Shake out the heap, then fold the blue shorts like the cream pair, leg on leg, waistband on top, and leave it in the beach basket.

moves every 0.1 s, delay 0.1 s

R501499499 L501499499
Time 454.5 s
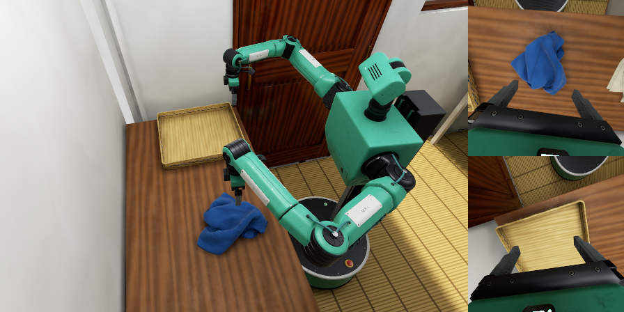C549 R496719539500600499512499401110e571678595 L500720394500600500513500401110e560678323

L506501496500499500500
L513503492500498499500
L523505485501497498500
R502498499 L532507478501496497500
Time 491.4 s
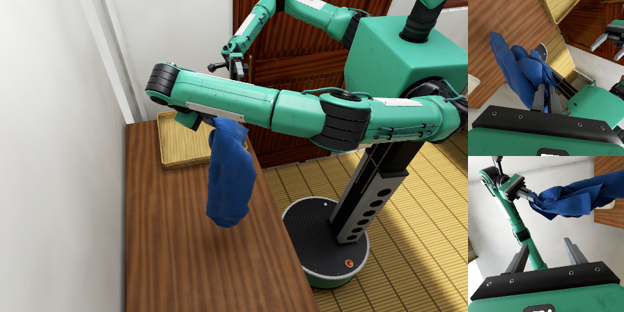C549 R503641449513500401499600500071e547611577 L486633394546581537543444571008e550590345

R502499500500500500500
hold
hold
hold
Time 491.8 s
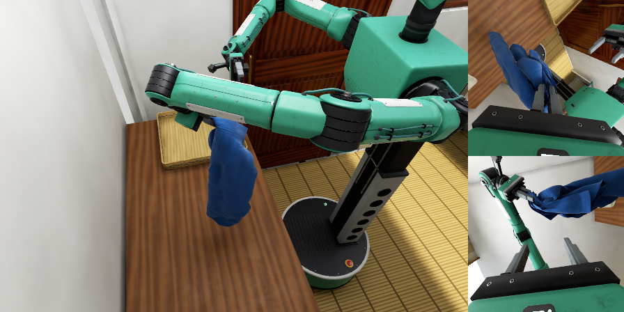C549 R503641449513500401500600500071e547611577 L485633394546581537542443571008e550590346

L503499498
L504499498
hold
hold
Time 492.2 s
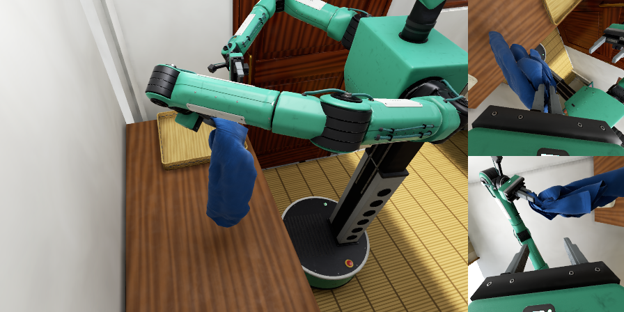C549 R503641449513500401500600500071e547611577 L486633393546581537542444571008e550590345

hold
hold
L502499500
hold
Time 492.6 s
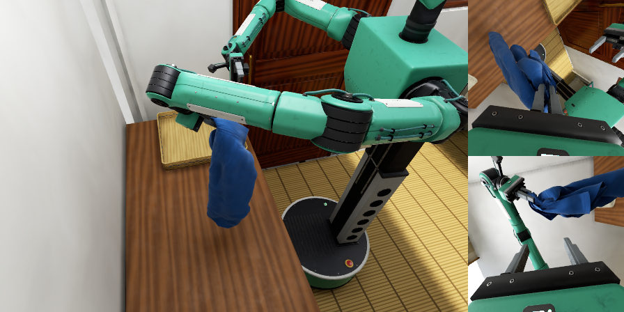C549 R503641449513500401500600500071e547611577 L486633393546581537542444571008e550590345

hold
R502499499
hold
hold
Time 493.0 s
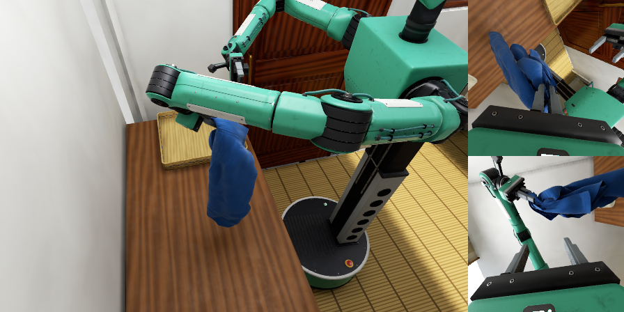C549 R503641449513500401500600500071e547611577 L486634393546581537542444571008e550590345

hold
hold
hold
hold
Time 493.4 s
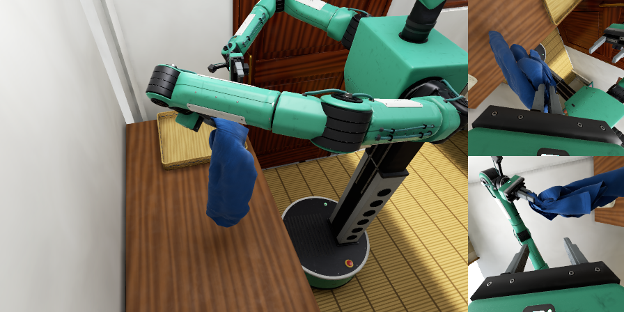C549 R503641449513500401500600500071e547611577 L486634393546581537542444571008e550590345

hold
hold
hold
hold
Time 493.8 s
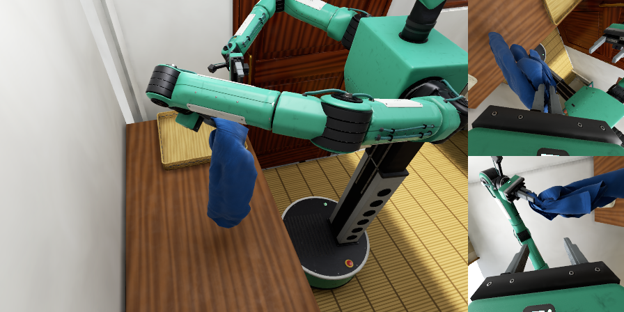C549 R503641449513500401500600500071e547611577 L486634393546581537542444571008e550590345

hold
hold
hold
R503500495501502503497
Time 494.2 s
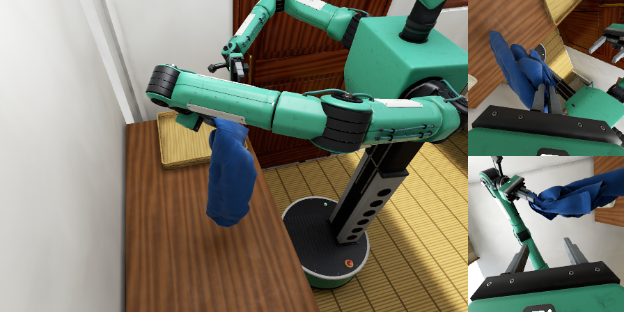C549 R503641449513500401500600500071e547611577 L486634393546581537542444571008e550590345

R504500491502505506500
R505501485504508509500
R506502482505510511500
R507502480505511512500
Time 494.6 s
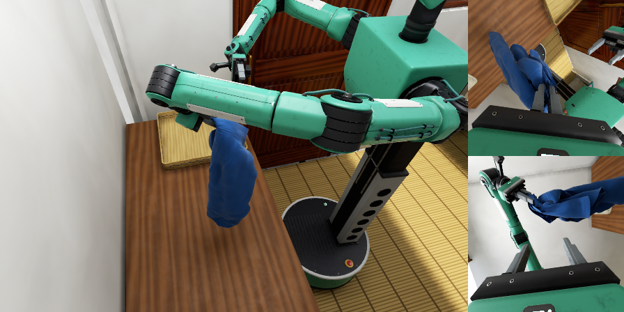C549 R504641444505505400490599504068e547612577 L486634394546581537542444571008e550590345

R507502480505511512496
R506502480506511513500
R506502480506511513500
R506502481506511513500
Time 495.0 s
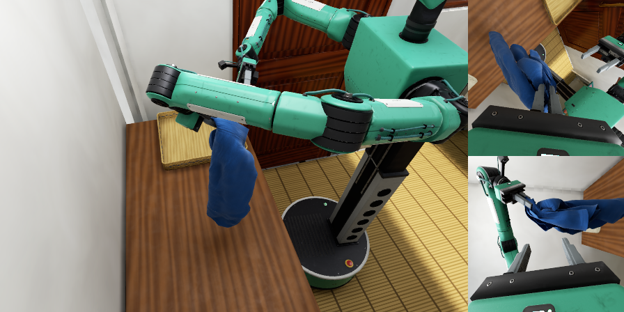C549 R506643437490511401476596514064e546616576 L486633393546581537542444571008e550590345

R506502481505511512496
R506501481505511512500
R507501482505511513500
R506501482506511513500
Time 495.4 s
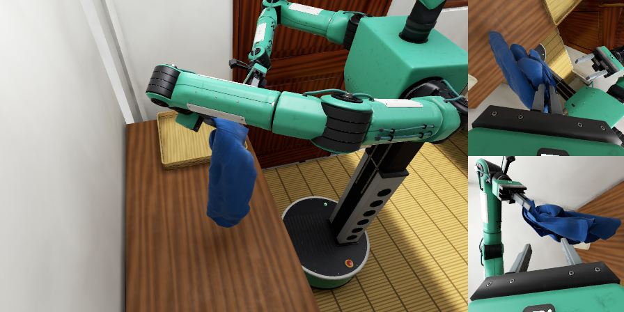C549 R508644428470516406461588528060e541629571 L486634393546581537542444571008e550590345

R506501482506511513496
R506501481505511512500e485521473
R506501482505511512500e485520471
R506500482505511513500
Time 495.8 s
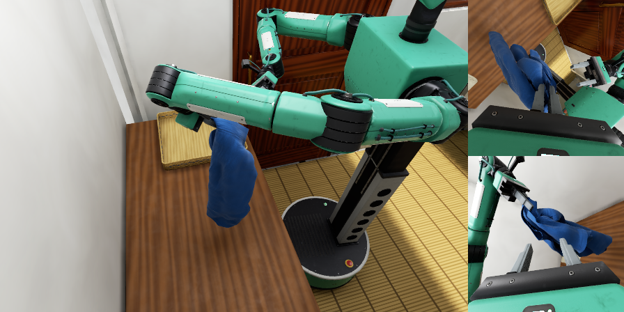C549 R510645421453517413451577541056e535637560 L486633393546581537542443571008e550590345

R506500482505511513497
R507500482505511513500
R507500482506511512500 L502498500
R507500482506511512500
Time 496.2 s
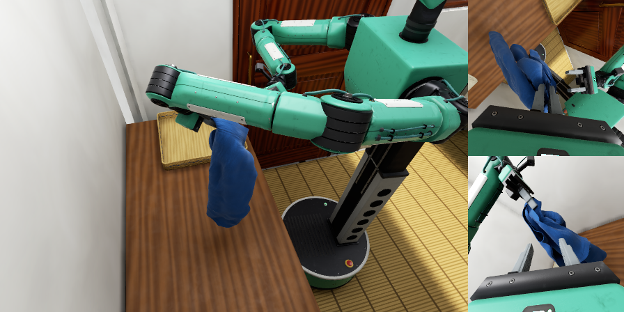C549 R512645413437513423446564555053e529641545 L486634393546581537542443571008e550590345

R506500483505510512497
R506500487504509511500
R505500491503507508500
hold
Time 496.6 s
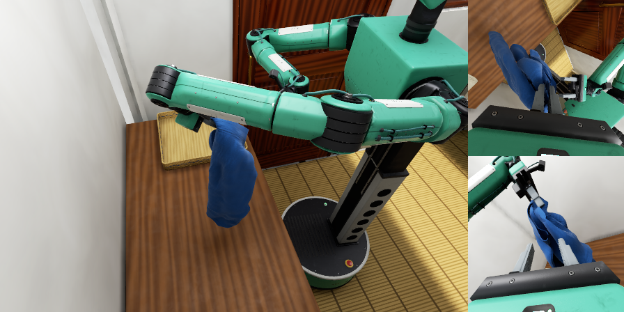C549 R514645407426507433445550566050e525644531 L486634393546581537542443571008e550590345

R502499500
hold
hold
hold
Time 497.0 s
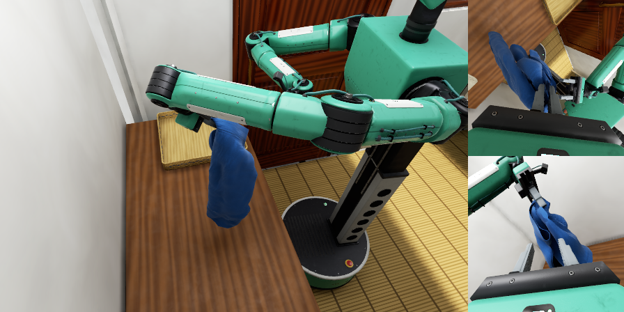C549 R514645406425506435445549568050e525644530 L486634393546581537542443571008e550590345

hold
hold
R502500502
hold
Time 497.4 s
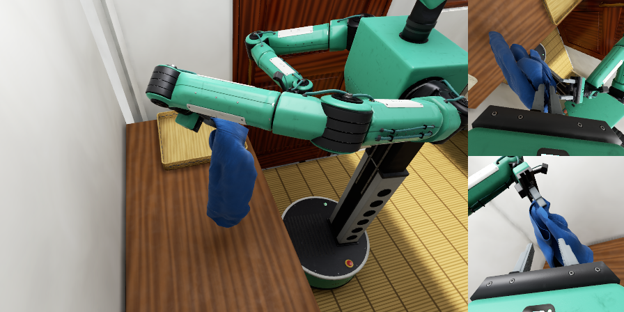C549 R514645406425506435445549568050e525644530 L486634393546581537542443571008e550590345

hold
hold
hold
hold
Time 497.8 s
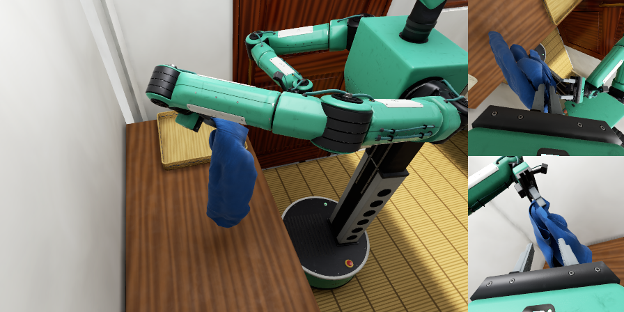C549 R514646406425506435445549568050e525644530 L486634393546581537542443571008e550590345

hold
hold
hold
hold
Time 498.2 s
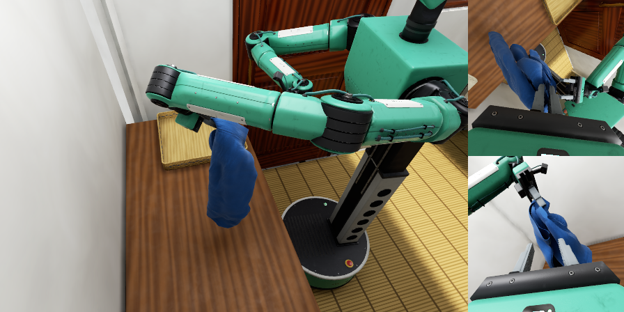C549 R514646406425506435445549568050e525644530 L486634393546581537542443571008e550590345

hold
hold
hold
hold
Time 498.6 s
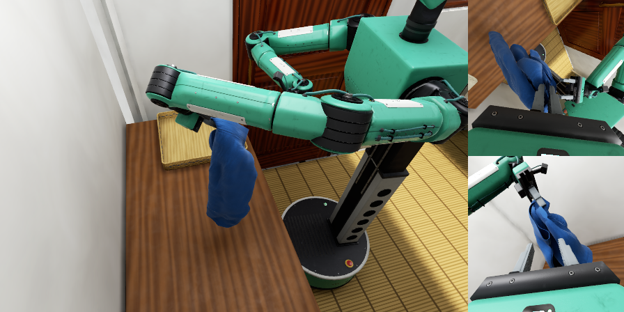C549 R514646406425506435445549568050e525644530 L486634393546581537542443571008e550590345

R501499500500500501497
R499499499501498503500
R498499496502495506495
R495499493503493510500
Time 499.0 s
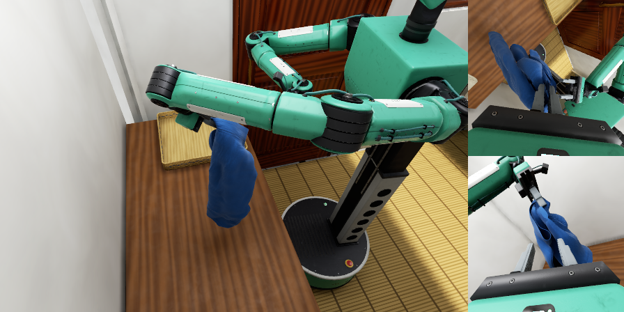C549 R514646406425505434444548567047e525644530 L486634393546581537542443571008e550590345

R494499490504491513494
R493499488504489514500
R493499487504489513500
R492499486503492509500
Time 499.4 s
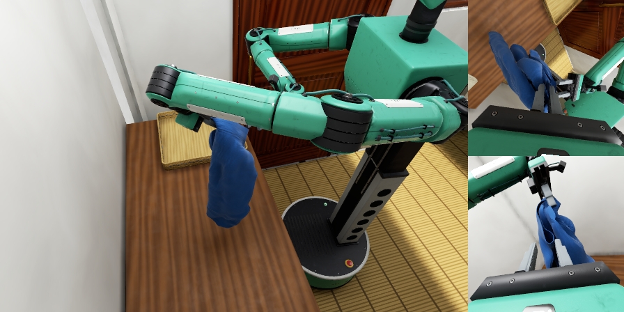C549 R511646401436496424427532560036e525641534 L486634393546581537542443571008e550590345

R491499486502496505497e497493492
R490498484
R490497483
R491497486
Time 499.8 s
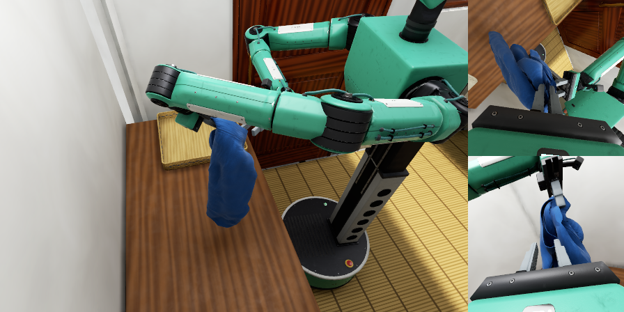C549 R507645395440494420422525557033e524639531 L486633393546581537542444571008e550590345

R494497490
R497498496
hold
hold
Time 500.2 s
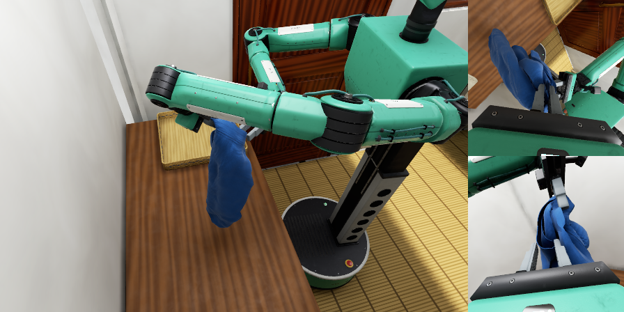C549 R503645391440494420422525557033e523638526 L486634393546581537542443571008e550590345

hold
hold
R502499500
hold
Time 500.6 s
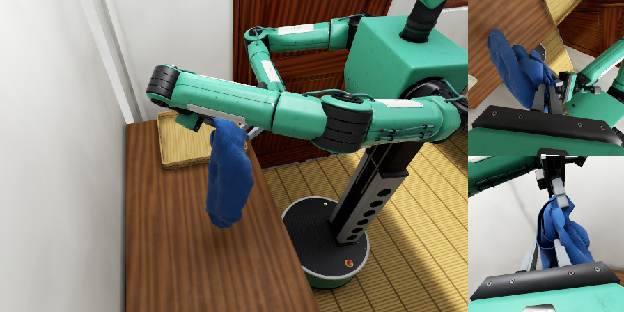C549 R503645391440494420422525557033e523638526 L486633393546581537542443571008e550590345

hold
hold
hold
hold
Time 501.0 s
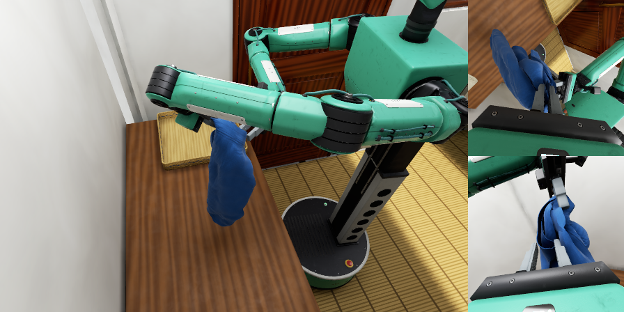C549 R503645391440494420422525557033e523638526 L486634393546581537542443571008e550590345

hold
hold
hold
hold
